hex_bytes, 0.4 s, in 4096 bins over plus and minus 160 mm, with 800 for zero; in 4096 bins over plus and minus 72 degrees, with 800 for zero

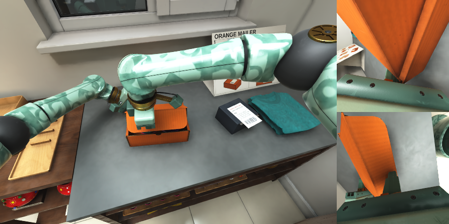R -63 380 286, -1 99 12, 11 12 -99, 0. L -114 486 454, 76 65 7, -64 76 -7, 0. Base. Head 2 48. Camera 1290, 0 74 67, 100 0 0

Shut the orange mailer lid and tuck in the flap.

7F970D955800800800FF9800800800800800800FFF800800800800800
